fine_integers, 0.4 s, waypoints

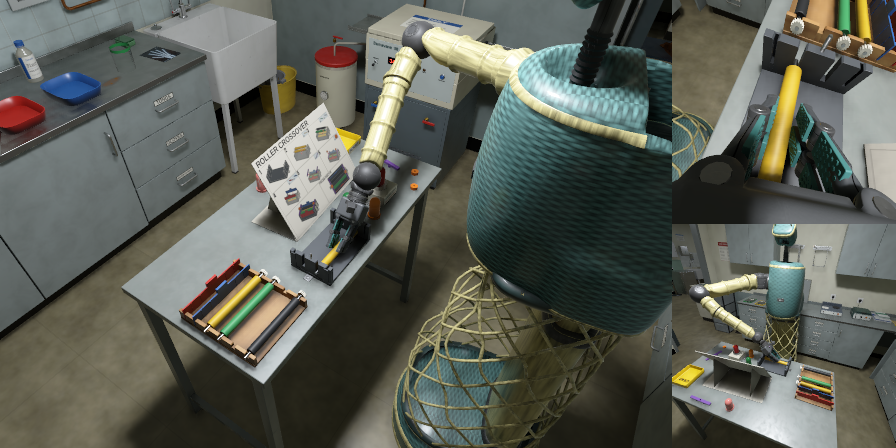R 542 46 55, 12 69 -71, 99 -16 0, 24. Base. Camera 134 951 1105, 30 -65 -70, -91 -42 0
54153,4640,5492,-19242,-16374,-7914,2438,0,0,0

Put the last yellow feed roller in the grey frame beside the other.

54183,4612,6073,-19240,-16371,-7914,3618,5,0,4
